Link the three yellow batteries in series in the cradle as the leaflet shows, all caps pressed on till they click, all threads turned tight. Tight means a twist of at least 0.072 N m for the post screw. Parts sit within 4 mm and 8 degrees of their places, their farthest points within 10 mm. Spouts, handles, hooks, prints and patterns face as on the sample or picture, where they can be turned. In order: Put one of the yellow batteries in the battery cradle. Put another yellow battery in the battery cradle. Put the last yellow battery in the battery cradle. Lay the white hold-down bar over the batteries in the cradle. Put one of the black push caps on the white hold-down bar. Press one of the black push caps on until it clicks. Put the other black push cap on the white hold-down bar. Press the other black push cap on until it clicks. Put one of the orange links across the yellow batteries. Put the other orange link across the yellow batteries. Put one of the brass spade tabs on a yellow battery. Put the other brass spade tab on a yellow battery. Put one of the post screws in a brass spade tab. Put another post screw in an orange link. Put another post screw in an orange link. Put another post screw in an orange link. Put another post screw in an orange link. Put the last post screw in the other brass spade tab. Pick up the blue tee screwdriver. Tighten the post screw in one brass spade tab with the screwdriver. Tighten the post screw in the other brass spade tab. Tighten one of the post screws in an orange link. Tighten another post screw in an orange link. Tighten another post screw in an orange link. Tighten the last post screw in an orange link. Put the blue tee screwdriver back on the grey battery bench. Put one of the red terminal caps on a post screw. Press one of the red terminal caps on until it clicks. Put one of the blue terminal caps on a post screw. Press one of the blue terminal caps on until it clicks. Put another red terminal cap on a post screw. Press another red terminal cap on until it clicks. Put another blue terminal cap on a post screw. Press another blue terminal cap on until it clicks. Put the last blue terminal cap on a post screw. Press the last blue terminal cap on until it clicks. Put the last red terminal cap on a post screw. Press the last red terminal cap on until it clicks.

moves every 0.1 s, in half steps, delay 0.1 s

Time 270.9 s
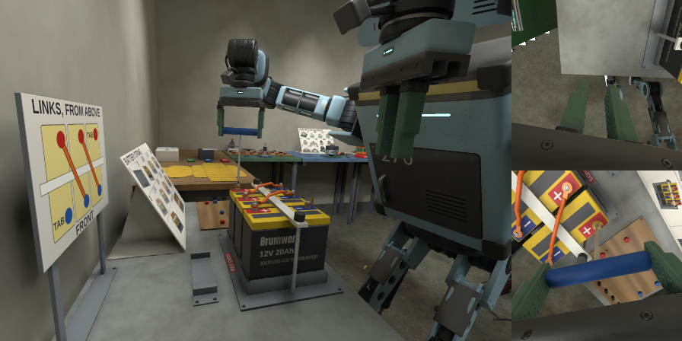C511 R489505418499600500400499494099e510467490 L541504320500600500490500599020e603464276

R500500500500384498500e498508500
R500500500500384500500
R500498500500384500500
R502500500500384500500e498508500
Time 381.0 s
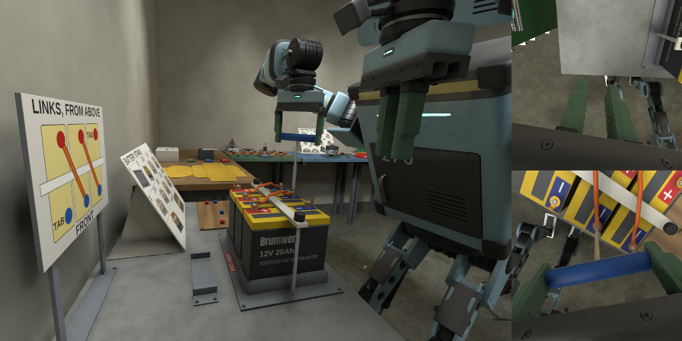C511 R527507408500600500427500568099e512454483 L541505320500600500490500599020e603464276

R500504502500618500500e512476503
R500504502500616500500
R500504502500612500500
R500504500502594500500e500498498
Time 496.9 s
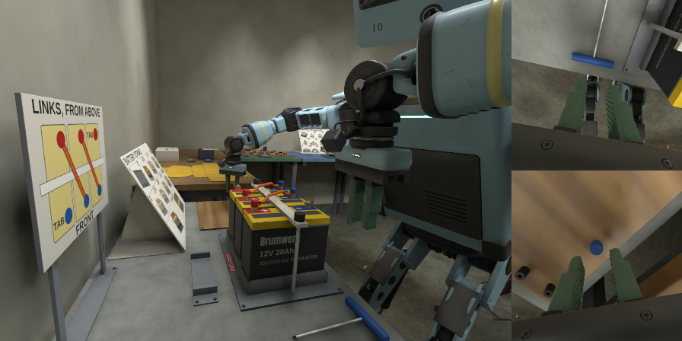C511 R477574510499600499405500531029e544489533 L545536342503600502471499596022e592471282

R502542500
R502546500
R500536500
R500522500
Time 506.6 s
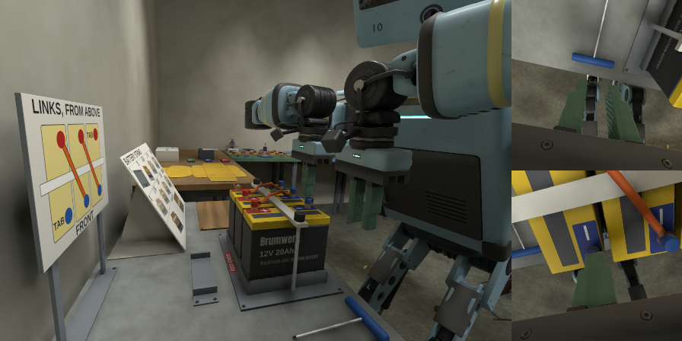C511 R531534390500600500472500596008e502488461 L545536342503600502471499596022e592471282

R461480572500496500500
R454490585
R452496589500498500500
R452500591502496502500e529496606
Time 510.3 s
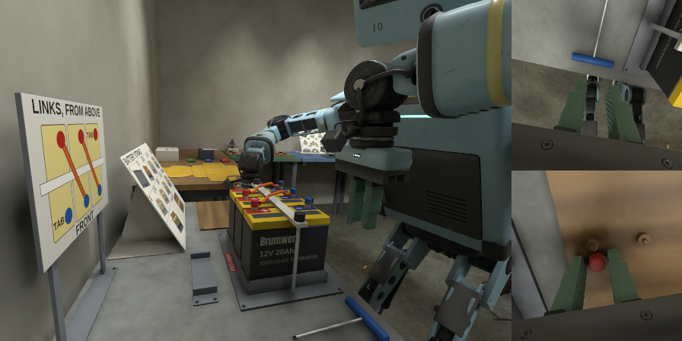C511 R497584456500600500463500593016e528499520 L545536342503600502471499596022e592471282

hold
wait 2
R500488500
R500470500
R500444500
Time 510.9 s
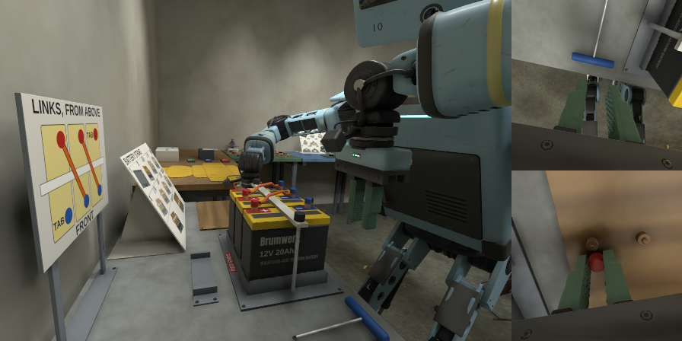C511 R497582455500600500463500593016e528498520 L545536342503600502471499596022e592471282

R498424500
R498408500
R498398496
R497398486500502500500
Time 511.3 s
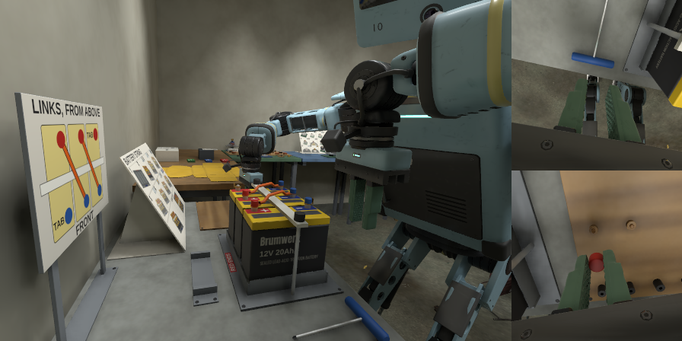C511 R497564455500600500463500593016e530493523 L545536342503600502471499596022e592471282

R493402478e485478487
R490404465502504500500e473480478
R487410455502506500500e464482468
R486428443500506500500e455486453
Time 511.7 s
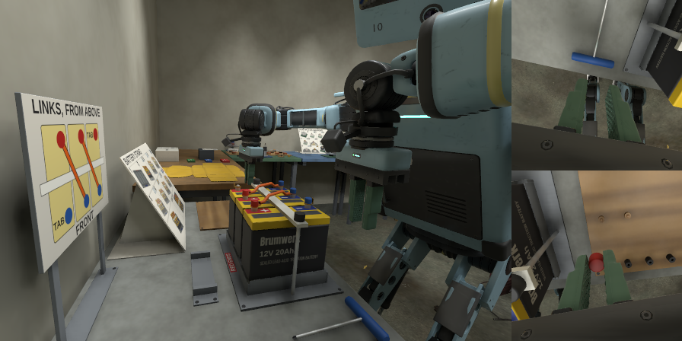C511 R496542449499600500465500594016e525489519 L545536342503600502471499596022e592471282

R483444431500506500500e450488443
R479466418500506498500
R478484408500506500500
R480500412500504500500
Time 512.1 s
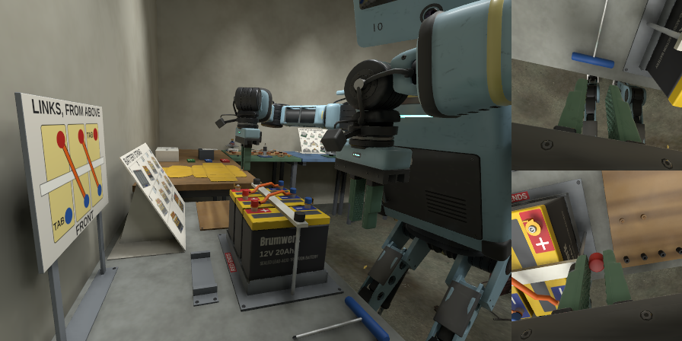C511 R492531433500600501470500595016e514487503 L545536342503600502471499596022e592471282

R483506427498504502500
R489510453
R494510474500502500500
hold
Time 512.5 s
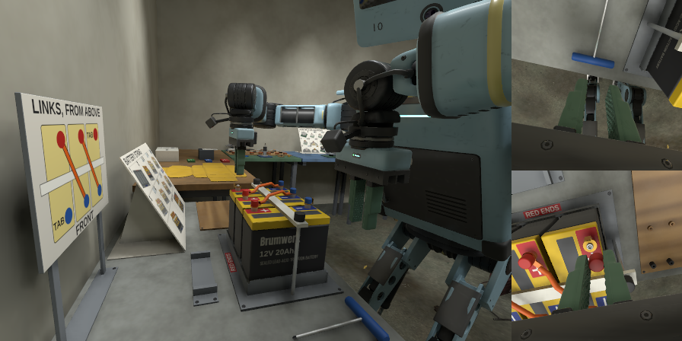C511 R489533420500600500472500596016e509488493 L545536342503600502471499596022e592471282

hold
R500500500
hold
hold
R500506500
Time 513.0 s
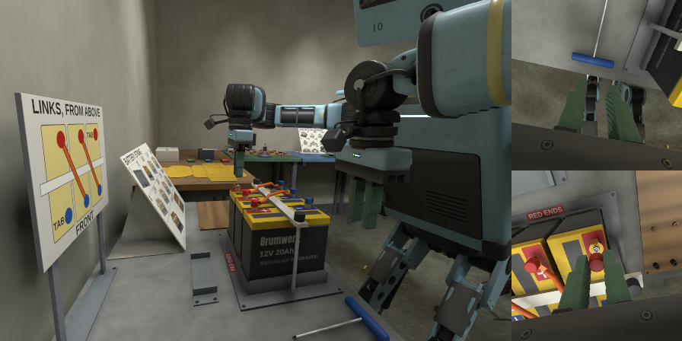C511 R488533419500600500472500596016e508488492 L545536342503600502471499596022e592471282

R500512500
R500518500
R502522500
R502520500
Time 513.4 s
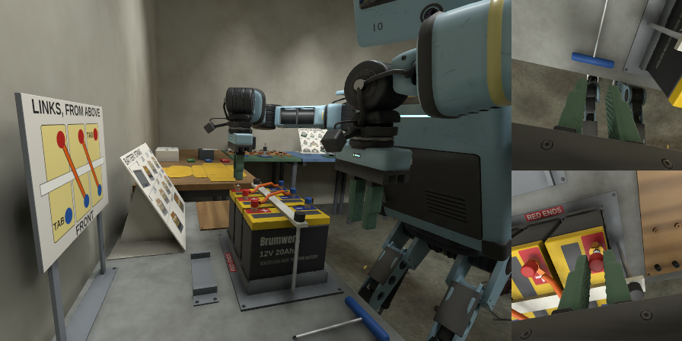C511 R488537419500600501472499596016e509490492 L545536342503600502471499596022e592471282

R500514500
R500508500
Re500494502
hold
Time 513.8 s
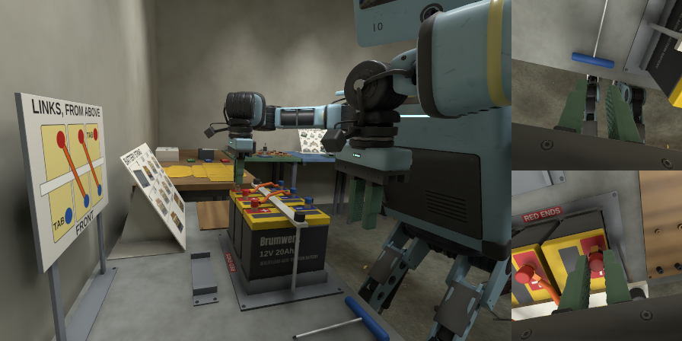C511 R489539419500600500472500596016e509490493 L545536342503600502471499596022e592471282

hold
hold
R500502500
R500506500
R500510500
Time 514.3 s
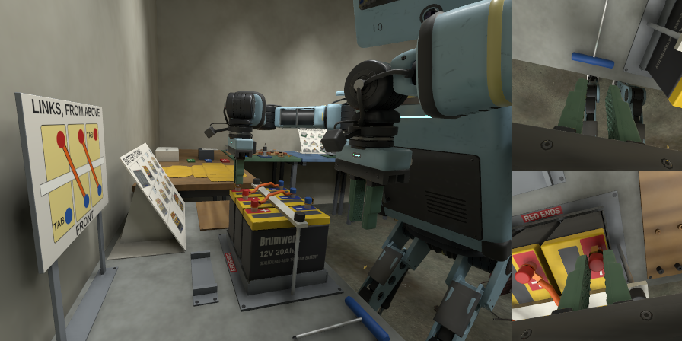C511 R489539419500600500473500596016e509490493 L545536342503600502471499596022e592471282

hold
hold
R500502500498500500510
R500502500500500500505
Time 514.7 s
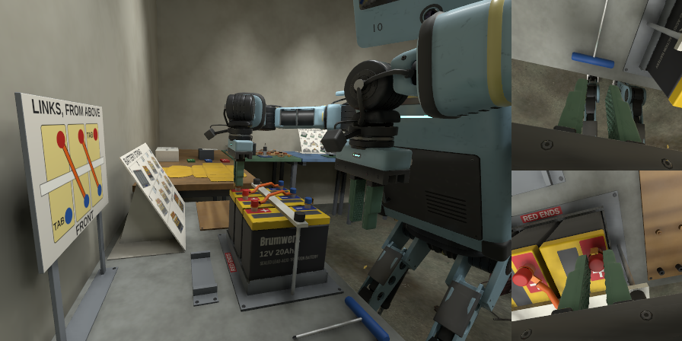C511 R489540419500600500472500596016e509491493 L545536342503600502471499596022e592471282

R500502500500500500500
hold
hold
hold
R500492502
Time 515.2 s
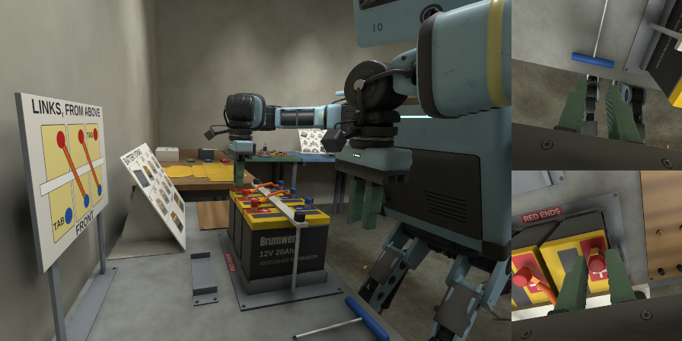C511 R489540419500600500472500596021e509491493 L545536342503600502471499596022e592471282

R500484502
R500480500
R500484500
R500490500
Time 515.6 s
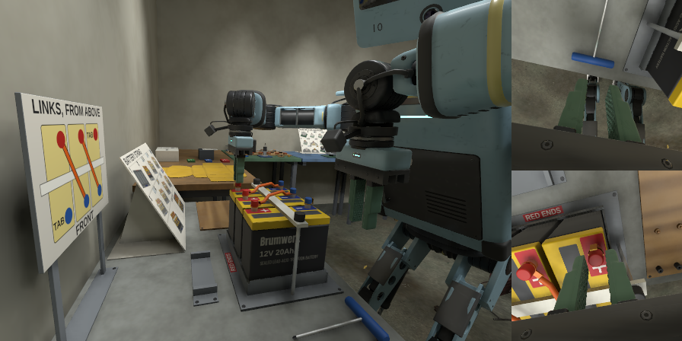C511 R489537419500600500472500596021e509489493 L545536342503600502471499596022e592471282

hold
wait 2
R500500500500500500479
hold
hold
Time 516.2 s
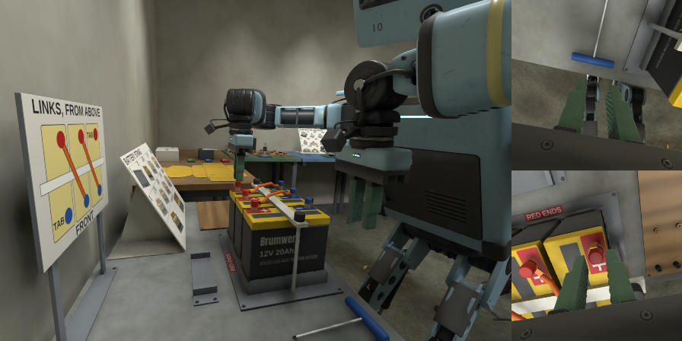C511 R489536419500600500472500596014e509489493 L545536342503600502471499596022e592471282

hold
hold
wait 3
R500506500
R500512500
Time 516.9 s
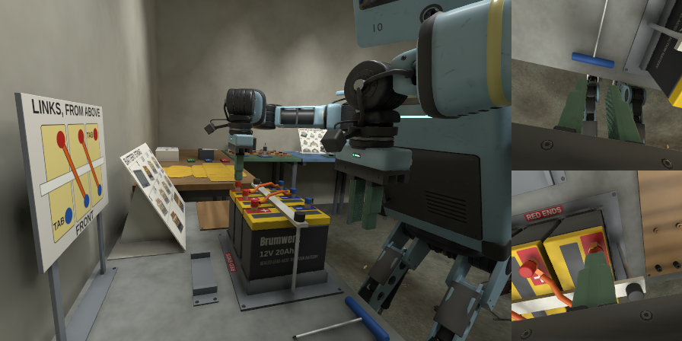C511 R489536419500600500472500596000e509489493 L545536342503600502471499596022e592471282

R500518500
R500520500
R500526500
R500530500
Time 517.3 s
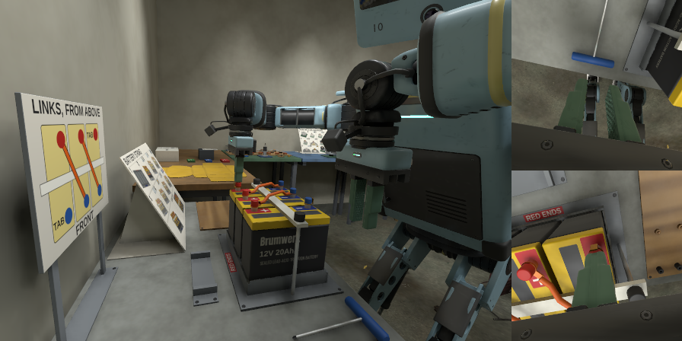C511 R489538419499600500473500596000e509490493 L546536342503600502471499596022e592471282

hold
hold
R500522500
R502512500
R504492498
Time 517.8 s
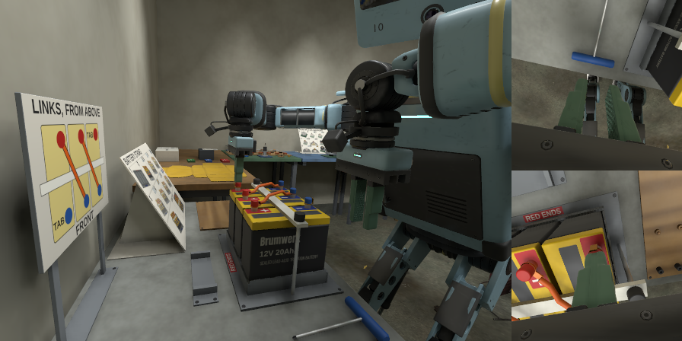C511 R489538419499600500473500596000e509490493 L546536342503600502471499596022e592471282

R510468497500500500540
R521444491500500500540e496472494
R535434488500500500540
R547436483500500500540
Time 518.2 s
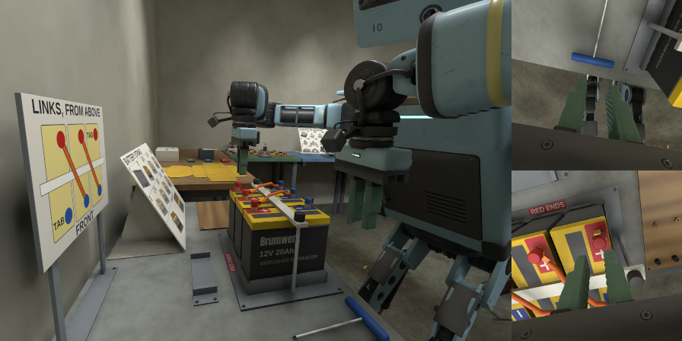C511 R493528417500600500472500596032e508486492 L546536342503600502471499596022e592471282

R557436480500500500528
R564436478
R564438478e494462474
R557444480e497450480
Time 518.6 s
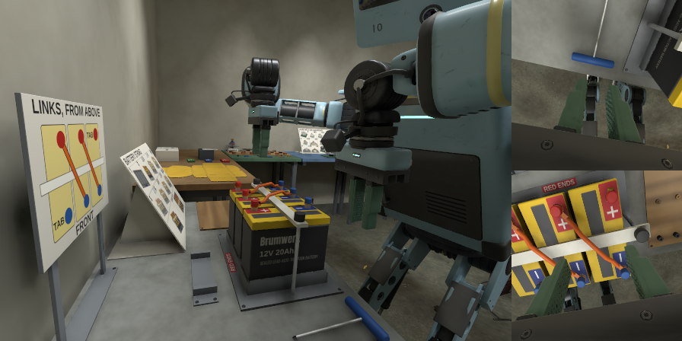C511 R507514413499600500472500596060e507479487 L545536342503600502471499596022e592471282

R547452483e499452482
R535466488e501470484
R523482491e499486488
R510492497e500492494
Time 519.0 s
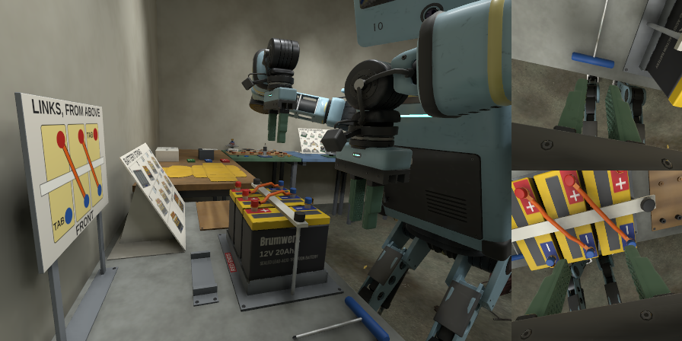C511 R515506410500600500472500596060e507472484 L546536342503600502471499596022e592471282

Re500498498
hold
hold
hold
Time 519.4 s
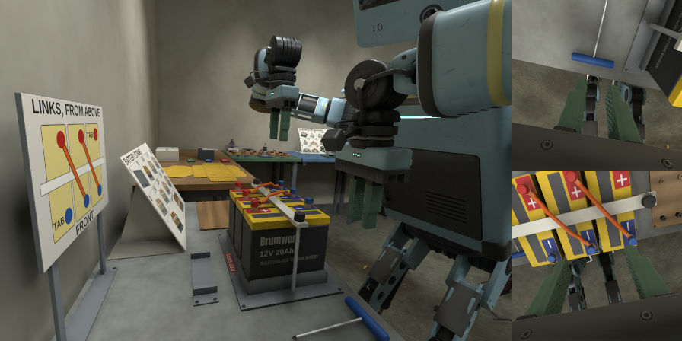C511 R515506410500600500472500596060e507471484 L545536342503600502471499596022e592471282

hold
hold
hold
hold
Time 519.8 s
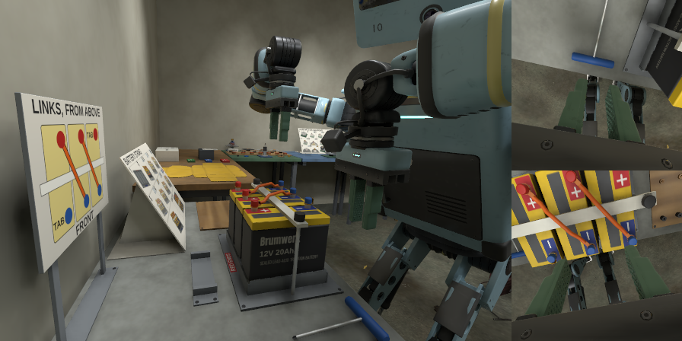C511 R515506410500600500472500596060e507472484 L545536342503600502471499596022e592471282

hold
hold
hold
hold
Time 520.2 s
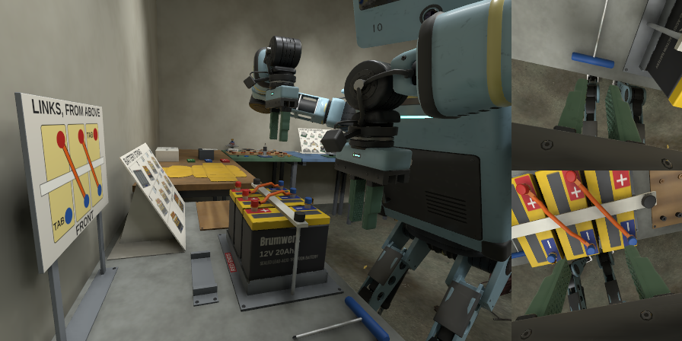C511 R515506410500600500472500596060e507472484 L545536342503600502471499596022e592471282

done
